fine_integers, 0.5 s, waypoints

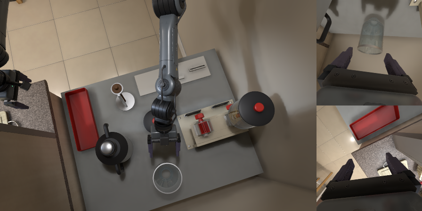R 462 -28 329, 1 1 -100, 93 36 1, 94. L 496 541 231, 67 27 -69, -37 93 -1, 94. Base. Camera 502 518 1111, -20 -7 -98, -33 95 0
46191,-2844,32869,-17738,-25906,-223,9400,49559,54056,23134,-4481,22941,1828,9400,0,0,0

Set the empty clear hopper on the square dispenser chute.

46180,-2861,32864,-17731,-25896,-226,9400,57474,52278,20540,-3590,22660,1605,9400,-19,-16,4
